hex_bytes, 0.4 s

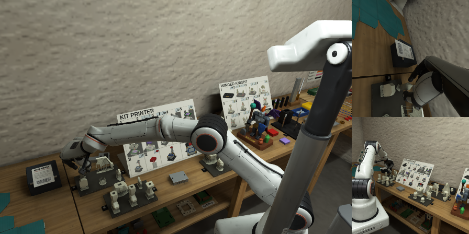R -373 782 843, 4 94 34, -97 -5 25, 19, tips 21 38 176, 22 95 178, 9 61 106, -14 57 94, -31 55 85. Base. Camera 853, 3 51 86, 100 -6 0

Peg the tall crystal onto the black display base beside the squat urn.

81F7FD85F800800800DE47FE80E800800800800800800800800800800800800800800800800
